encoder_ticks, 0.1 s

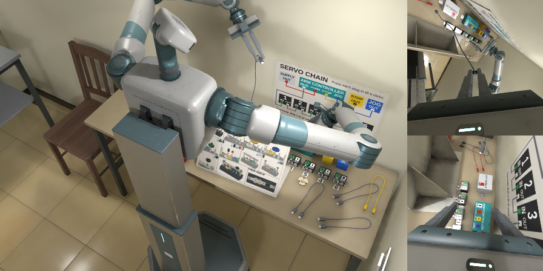R joints 49 63 -75 94 106 -55 -76, 528 -326 158, 0 57 -82, 100 0 0, 108. L joints 105 25 -99 105 133 -48 103, 503 -102 530, -25 -67 -70, 67 -64 37, 14. Torso joints 926. Base. Camera -663 -660 1528, 52 40 -75, 53 -84 -8
2603,2768,1196,3114,3255,1422,1185,108,3245,2335,922,3240,3565,1500,3215,14,926,0,0,2048

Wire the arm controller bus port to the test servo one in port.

2603,2768,1196,3114,3256,1422,1185,108,3257,2294,933,3190,3571,1400,3153,0,926,0,0,2048
